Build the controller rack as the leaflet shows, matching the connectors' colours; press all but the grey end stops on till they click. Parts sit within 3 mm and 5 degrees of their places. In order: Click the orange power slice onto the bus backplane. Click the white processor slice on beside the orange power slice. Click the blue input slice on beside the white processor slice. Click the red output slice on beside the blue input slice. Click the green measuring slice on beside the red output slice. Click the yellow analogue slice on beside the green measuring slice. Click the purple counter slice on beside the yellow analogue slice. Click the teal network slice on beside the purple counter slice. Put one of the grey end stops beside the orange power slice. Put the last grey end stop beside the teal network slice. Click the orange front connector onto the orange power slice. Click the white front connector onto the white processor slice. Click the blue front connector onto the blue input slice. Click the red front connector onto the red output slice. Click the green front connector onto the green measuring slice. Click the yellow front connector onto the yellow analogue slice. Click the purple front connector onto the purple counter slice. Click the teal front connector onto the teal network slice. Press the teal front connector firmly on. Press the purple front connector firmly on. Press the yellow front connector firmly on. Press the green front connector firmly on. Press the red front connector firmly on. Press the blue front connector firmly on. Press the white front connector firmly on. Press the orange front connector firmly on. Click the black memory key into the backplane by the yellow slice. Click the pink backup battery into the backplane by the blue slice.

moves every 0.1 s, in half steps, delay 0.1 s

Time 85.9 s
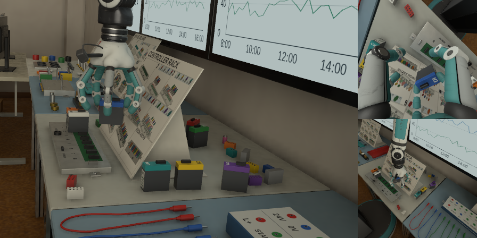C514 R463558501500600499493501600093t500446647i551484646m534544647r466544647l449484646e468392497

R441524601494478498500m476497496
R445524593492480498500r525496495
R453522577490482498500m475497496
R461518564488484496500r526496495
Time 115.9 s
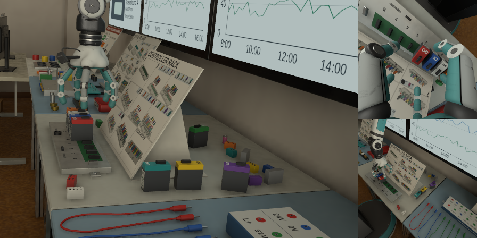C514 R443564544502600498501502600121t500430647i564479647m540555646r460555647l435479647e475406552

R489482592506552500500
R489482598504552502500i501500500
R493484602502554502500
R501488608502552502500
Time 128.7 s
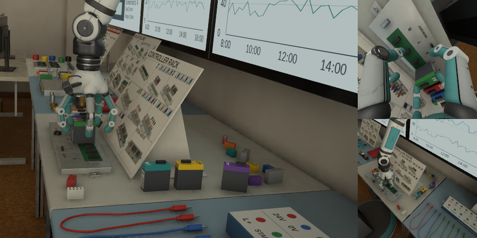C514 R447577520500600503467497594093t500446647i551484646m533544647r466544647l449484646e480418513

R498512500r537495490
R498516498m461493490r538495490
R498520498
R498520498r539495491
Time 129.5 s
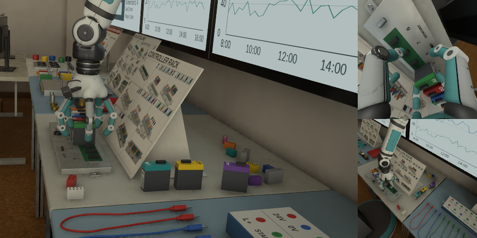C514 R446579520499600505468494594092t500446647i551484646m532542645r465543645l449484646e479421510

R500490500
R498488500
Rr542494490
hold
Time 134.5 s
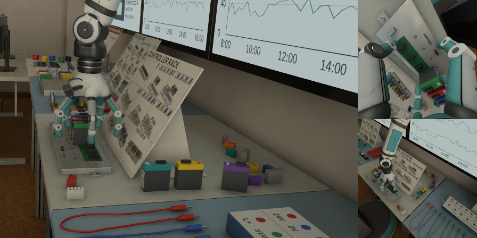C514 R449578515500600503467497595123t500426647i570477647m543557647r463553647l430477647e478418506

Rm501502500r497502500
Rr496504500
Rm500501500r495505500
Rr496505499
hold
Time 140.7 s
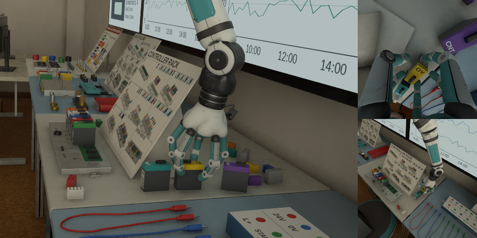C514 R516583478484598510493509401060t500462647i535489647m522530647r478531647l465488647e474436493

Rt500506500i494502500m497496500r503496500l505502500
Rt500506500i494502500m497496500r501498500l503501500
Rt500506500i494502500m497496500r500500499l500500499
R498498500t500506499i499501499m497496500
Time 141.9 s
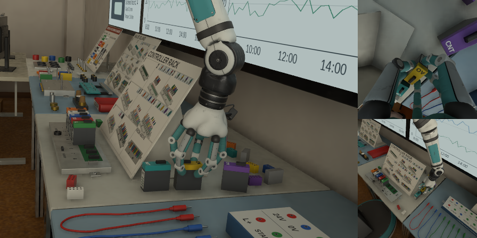C514 R516583478484598510493509401035t500481648i528491646m513519648r479529646l468489646e474436493

Rt500514491i481506491m488483488r513482492l520507492
Rt500516490i480506490m487480486r513482491l520507491
Rt500511494i488503495m492485491r505490496l509506496
R498492500m493484491r503491497l505507498
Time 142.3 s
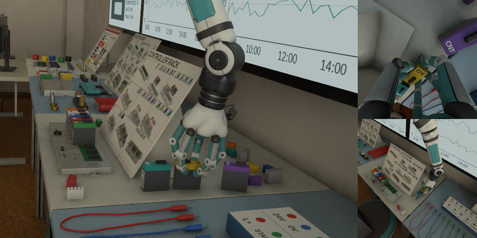C514 R515583478484598510493509401029t500483646i524493645m510518646r484525645l476489644e474436493

R498484500m494483491l503507498
R498472502r502490496l504508497
R498468502
R498476502t500511494i487503494m494481489r503488495l506508496
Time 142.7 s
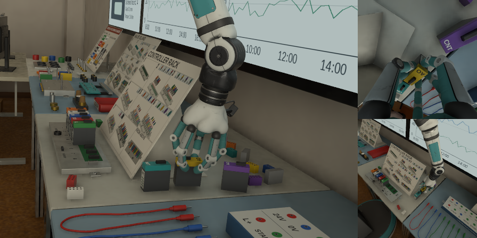C514 R515580478484598510493509401029t500483646i524493645m511518646r484526645l475489645e474433493

Rt500512493i485504493m493479488r504486494l508509495
Rt500514492i483504491m492477486r505485493l510510494
R498498500i482505491r505484493l510511494
R498496498500498500500t501515492m492476486
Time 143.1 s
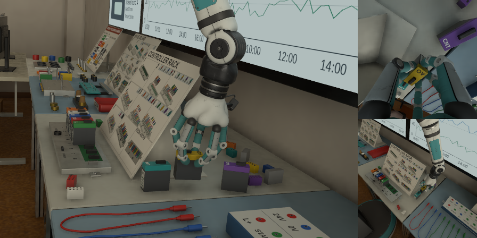C514 R515578478484598510493509401029t500483646i524493645m511518646r485526645l476490644e474430493

R502482490500490498500m492476485
R504468478502478494500
R498462462504458490500t501514492i483505491m493476485r504483493l509512494
R489464448506442488500
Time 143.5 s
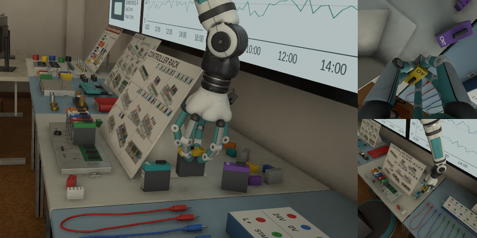C514 R516573474486599509506510401029t500483646i523493645m511518646r485526645l476490644e474427492

R473468442506432488500
R457472447504424490500t501514492m494476486l509513495
R444478465502422490500
R438482481502422490500t501514492m495475486r503483493
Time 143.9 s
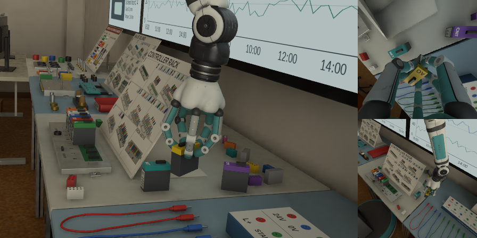C514 R510567462490599507557511418029t500483646i523493645m511518646r485526645l475490644e470419485

R434486495500422490500
R432490505500422490500t501514492i483506491m495475485l508514494
R430494513498422492500t501514492
R426498519498424492500t501514492r502482493
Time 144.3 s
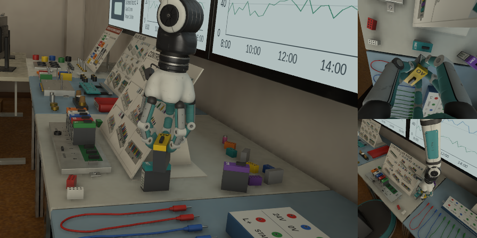C514 R496565461495600503593505464029t500483646i523493645m512517646r485526645l475490644e466409481

R424506527496430492500t501514492m496474485
R424514529494442492500t502514492
R446514523496468494500t502514492r501482493l508514494
R468510516498490498500t502515492i483507491
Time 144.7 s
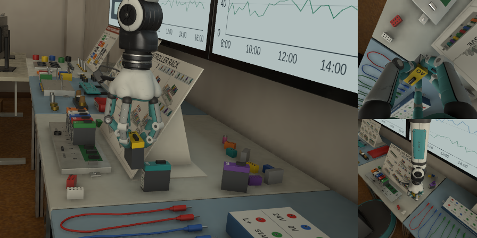C514 R480567466501600499599499511029t500483646i523493645m512517646r485526645l475490644e463405479

R478508512498498500500t502515492r501481493
R482508512498498498500t502515492l508515494
R482508510t502515491r500481493
R480506510498500498500t502515491l507515494
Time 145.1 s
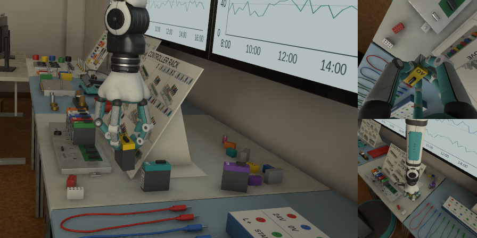C514 R476570469503600498599498514029t500483646i523493645m512517646r485526645l475490644e463406478

R482506508496500500500t502515491
R484508510492500502500t502514491
R480512512488498504500t502514492r499480493
R474520516486494506500t502514492
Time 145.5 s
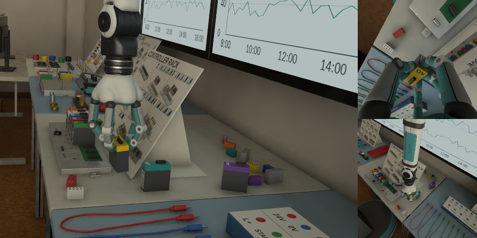C514 R473571470503600495599498514029t500483646i523493645m512517646r485526645l475490644e463407478

R470528518484488508500t502514492
R474530514488486506500t502514492l507516495
R482528510494488502500t502514492
R488518506t503514492i483508491r498480493
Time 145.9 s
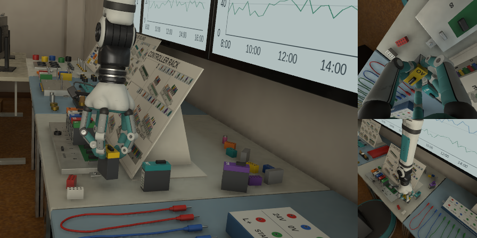C514 R467578473499599486597504523029t500483646i523493645m512517646r485526645l475490644e467413482

Rt503514492i483508490l507516494
R498498500500498500500t503514492
Rt503514492
Rt503514492r498479493l507517494
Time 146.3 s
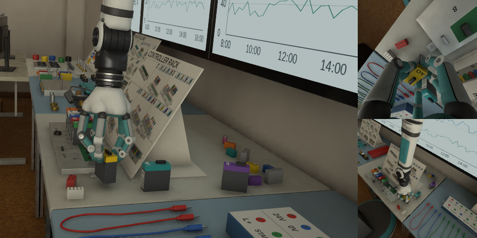C514 R466580473500599485597504525029t500483646i523493645m512517646r485526645l475490645e467416482

Rt503514492
Rt503514492
Rt503514492
Rt503514492r498479492
R498504502500502498500t503514492
R498510502500506498500t503514492
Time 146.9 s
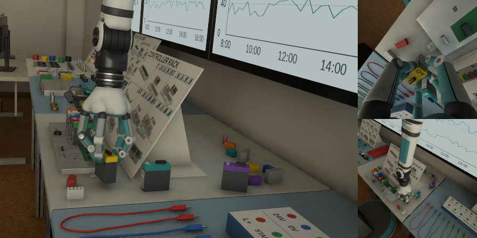C514 R466580473500599485597504525029t500483646i523493645m512517646r484526645l475491645e467416482

R498510502t503514492
R500510502t503514492
R498508502t503514492
R498506500t503514492i484508491
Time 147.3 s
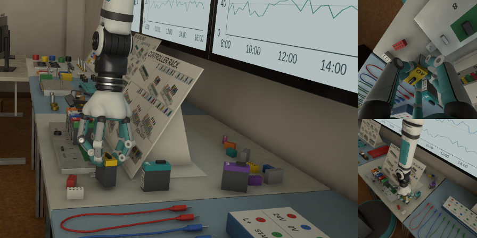C514 R466582474500599486597503522029t500483646i523493645m512517646r484526645l475491645e468418482

R498502500498500498500t503514492
R498500500t503514492
Rt503514492
Rt503514492
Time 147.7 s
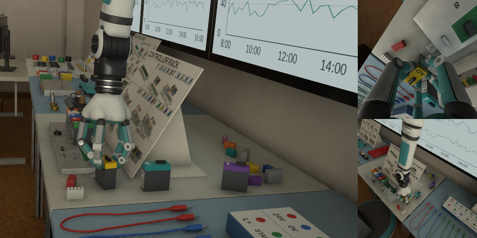C514 R466583474501599485597503522029t500483646i523493645m512517646r484526645l475491645e468420482

Rt503514492
Rt503514492
R498500502t502513493i485507492m492477486r501482493l508512495
Rt501506497i493503497m496490495r499491498l504505498
R498498500t500499500i500500501m501500500r500500501l500501500
Ri501500500m501500500r500501500l499500500
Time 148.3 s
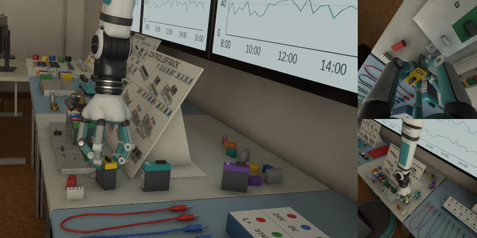C514 R466583474501599485597503522030t500483646i524493645m511518646r484526645l475490645e468420482

Rt500499500m501500500r500501500l499501500
Ri501500499m501500499r499500499l499501499
Rt500498500i501499500m502500500r498501500l498501500
Rt500493499i506498500m505504499r495504499l493500500
Rt500484500i510496501m509509500r490508501l486498502
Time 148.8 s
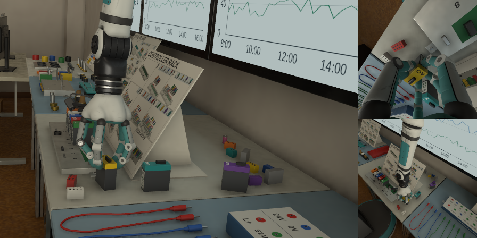C514 R466583474501599485597503522034t500481646i526493645m512520646r484528645l474489645e468420482

Rt500483500i513495501m509511500r488511501l483497501
Rt500484501i513495501m508511500r490511501l485496501
Rt500488501i512496501m507509501r493509501l489497501
Ri507497500m504506500r496505500l495498500
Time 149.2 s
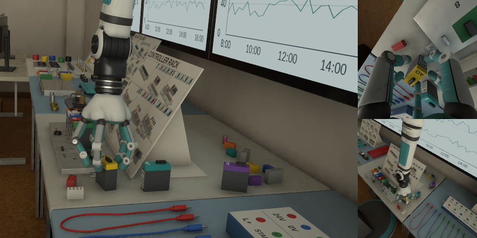C514 R466583474501599485597503522064t500463646i537488646m521530646r473538646l458487646e468420482

Ri503499500r499501500l498499500
Rt500499500l501500500
R498494502i498500500r501498500l502501500
R498488502i498501500r502498500l503501500
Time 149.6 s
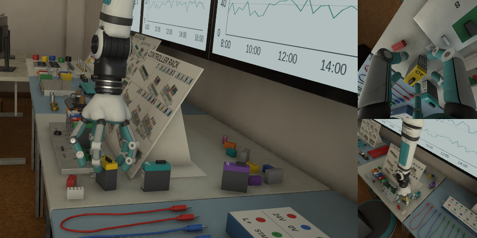C514 R466583474501599485597503522077t500456647i544486646m525535646r470542646l453485646e468420482

R498490500r502497500
Rr502497500l503501500
Rr502497500l503501500
Rr502497500
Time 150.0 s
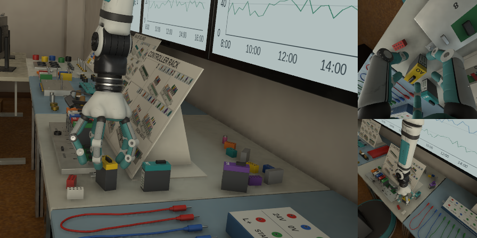C514 R466582474501599485597503522075t500456647i542487646m525535646r471539646l456486646e468418482

hold
R498486502r502498500
R498472500t500499500i501499500m501501500r501499500l499500500
R496462496502496502500t500495500i504498500m503504500r498502500l496499500
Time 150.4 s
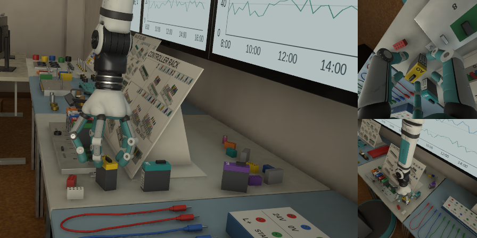C514 R466580474501599485597503522072t500456647i542487646m525536646r474537646l458486646e468417482

R490458492504490502500t500492500i507497500m505506500r496506500l493498500
R482464486508482502500t500490500i510497500m506508500r494508500l490497500
R476474482512476502500t500489500i511497500m507509500r493509500l489496500
R474484478512474502500t500489500i511496500m507510500r493510500l488496500
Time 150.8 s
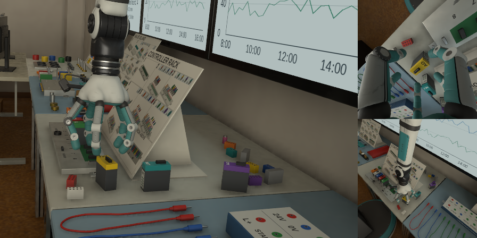C514 R464572471501599489595503532088t500447647i550484646m530542646r470542647l451484646e464409479

R474490478512476500500t500488500i511496500m507510500r493510500l488496500
R476498480510482500500t500488500i512496500m507510500r493510500l488496500
R478502484508490502500t500490500i510497500m506508500r494508500l490497500
R484508488506494502500l494498500
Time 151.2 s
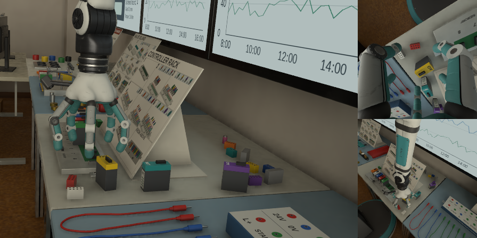C514 R459571467501600498588500547117t500433647i563479647m539553647r461554647l437480647e457406471

R490514492502496500500
R492512498502498500500
hold
R498498500
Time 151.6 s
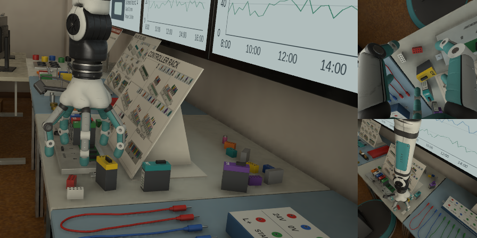C514 R457574465500600500587500550125t500429647i567478646m541557647r459557647l433478647e455409467

hold
hold
R502514500498498500500
R502528498t500502500i499501500m499499500r501499500l501500500
R500532498
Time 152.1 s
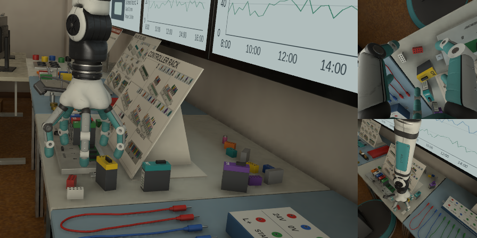C514 R457575465500600500587500550125t500429647i567478646m541557647r459557647l433478647e455410467

R500526500t500504500i498501500
R500518502t500502500i497501500m499498500r501498500l502501500
R498510502t500507500i489503501m494491501r506491501l510503501
R498504500t500501500i498500500m499498500r501498500l503501500
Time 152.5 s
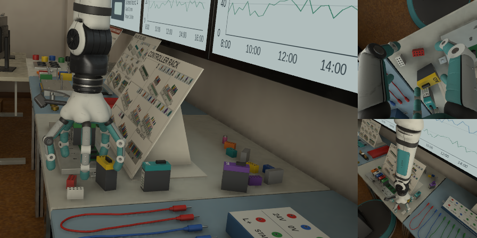C514 R458581465500600500586500550121t500432647i566479646m540556647r460556647l434478647e456416466

Rt500504500i492502500m495493500r505494500l508502500
Rt500498500i504499500m502503500r498503500l497499500
Ri499500500m499500500r500500499l501500500
Rt500501500i497501500m498498500r501498500l502501500
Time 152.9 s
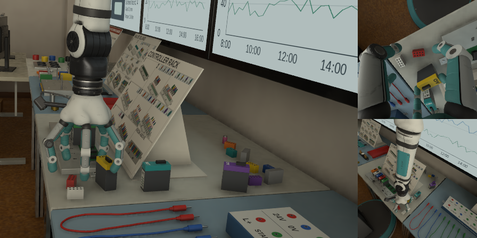C514 R458582464500600500586500550110t500435647i559481647m537550647r463551647l440480647e456417466

Rt500506500i492503500m495494500r505494500l507503500
Rt500509500i491503500m494492500r506492500l510503500
Rt500510500i496502500m501501500r500501500l504501500
Rt500503500i496501500r499502500l504501500
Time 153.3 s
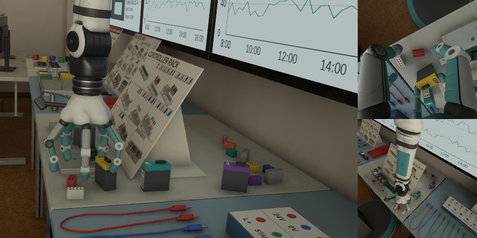C514 R458582464500600500586500550104t500439647i555482647m535548647r464548647l445482647e456417466

Rt500503500l502501500
Ri497501499m497497499r503497499l503501499
Rt500508499i490503498m492489499r508489499l510504498
Rt500514497i482506496m486481497r514482497l519506496
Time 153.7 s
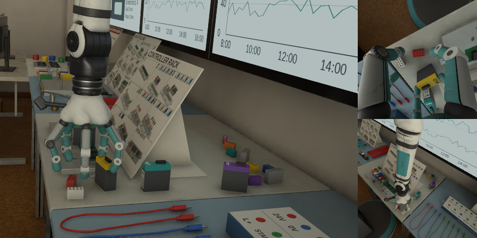C514 R458582464500600500586500550103t500445647i551483647m537550647r463549647l448483647e456417466

Rt500516497i479507495m484480496r516480496l521507495
Rt500496500i507498501m496501500r504501500l493498501
Rt500490502m496507501r504507501
Rm496511501r504511501
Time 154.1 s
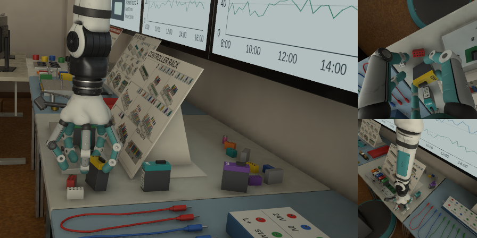C514 R458582464500600500586500550077t500458645i534489643m535534646r465534645l465489643e456417466

Rm496506501r504506501
Rm494504500r506505500
R500498502m493502500
R500494502m492501500r507502500
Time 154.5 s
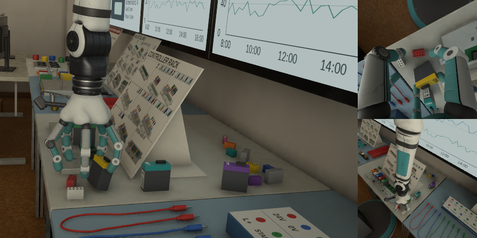C514 R458581464500600500586500550095t500447647i550484646m535545647r465545647l450484646e456417466

R498486502r508500500
R498474502m492499500r509498500
R498468500m491498499r509497500
R498478502m490497499r510496500
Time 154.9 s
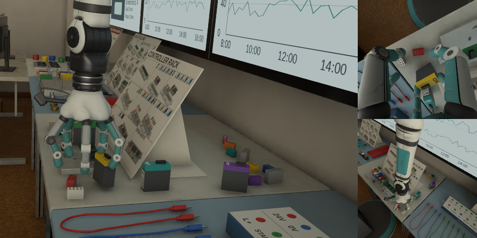C514 R458579465500600500586500550098t500447647i550484646m535547647r465548647l449484646e455414467

Rm489496498r510496499
Rm489496499r511495499
Rm489495499
Rm488495499r512495499
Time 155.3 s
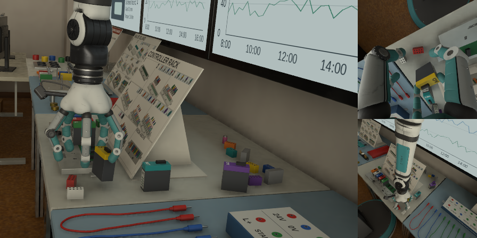C514 R458576465500600500586500550096t500447647i550484646m534546647r465546647l449484646e455412467

R498496502r513495498
R498484512502494500500m487495498r513495498
R496470526502486500500r514495498
R491468552500470500500m486496498r514495498
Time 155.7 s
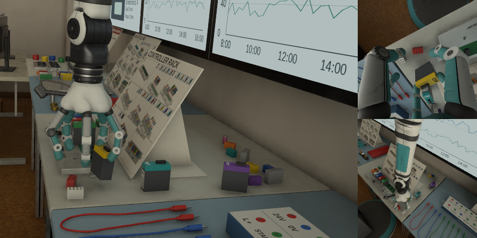C514 R457575466500600500585500552094t500447647i550484646m534544647r466544647l449484646e455410467

R487474576502450500500r515496498
R485482586506434500500m485496499
R485490586508426500500m484496498r516496498
R487494584510424498500
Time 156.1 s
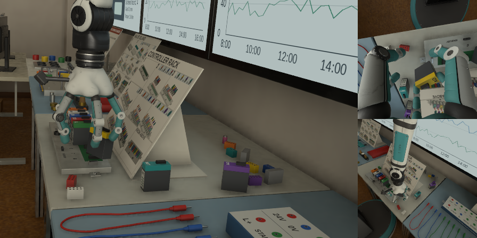C514 R455569480499600502562499578093t500447647i550484646m534543646r466543647l449484646e460405475

R487498580510424496500r517496498
R485504578512426496500m483496498
R485508574512430494500r518496498
R487512564510440494500m482496498
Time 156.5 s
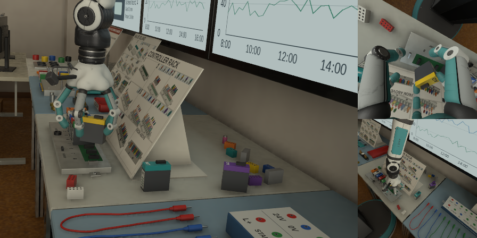C514 R453569498498600509509492599093t500447647i550484646m534543647r466543647l449484646e467406485

R489518550506452496500r519496497
R494522532504468498500m481496497
R496522518502482498500r520496497
R496512508502492498500m480496497
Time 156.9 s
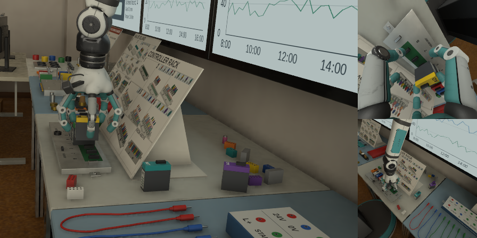C514 R451573509496599512471487595093t500447647i550484646m534543647r466543647l449484646e473412493

Rm479496497r521497497
hold
R498498500500500500500r522497497
Rm478496497
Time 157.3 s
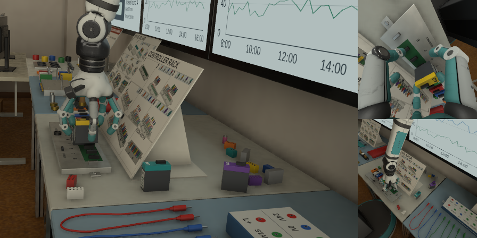C514 R450575511496599513468487594093t500447647i550484646m534543647r466543647l449484646e473414493

Rr523497497
Rm477496496r523497496
Rr524497496
Rm476496496
R500504500502500502500
R500510502502498502500m475496496r525496496
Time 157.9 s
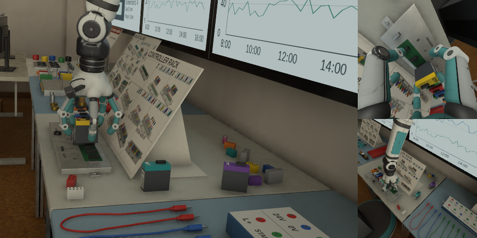C514 R450575511496599513467487594093t500447647i550484646m534543647r466544647l449484646e473414494

R498508500
R498506500m474496496r526496496
R498506500r526496495
R498506500m473496495r527496495
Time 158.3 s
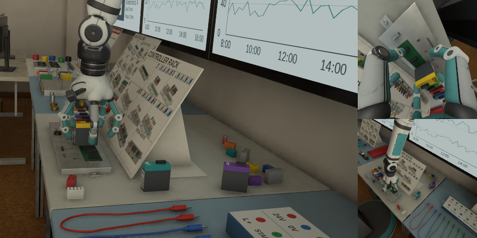C514 R451577511495599514467486593093t500447647i550484646m534543647r466544647l449484646e474416494

R498506500
R498504500m472496495
Rr528496495
hold
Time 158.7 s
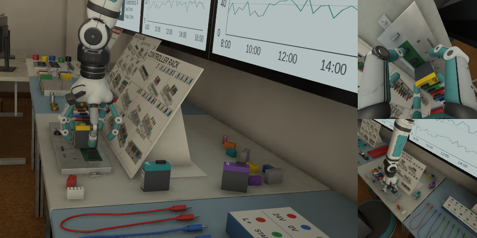C514 R450579511495599514467486593093t500447647i550484646m534544647r466544647l449484646e474417494

Rm471495494r529496494
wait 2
R498504500m470495494r530496494
R498508500
R498512500m469495494
R498516500m469495493r531495493
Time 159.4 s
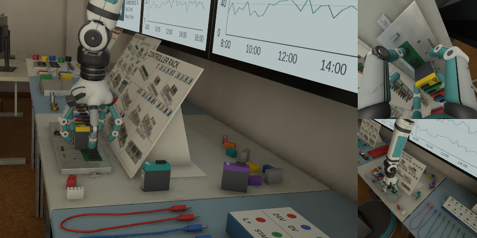C514 R450580511495599514467485593093t500447647i550484646m534544647r466544647l449484646e474418493

R500520500m469494493
R500520500r532495494
Rm469494494r533494494
Rm469493495
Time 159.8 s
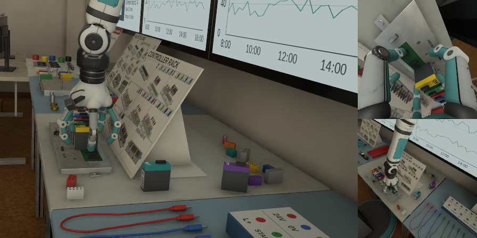C514 R450581511495599516467483593094t500447647i550484646m532545645r465545645l449484646e473420492

R502504502m469493495r535493495
R502494502
R500490502m468492494r536493494
R500488502r536493493
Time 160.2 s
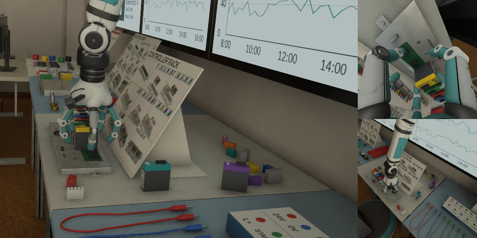C514 R450580510495599515467484593094t500447647i550484646m533545647r466545647l449484646e473419492

R500490502r536493492
Rm466492493r536493492
Rr536493491
Rm465492492
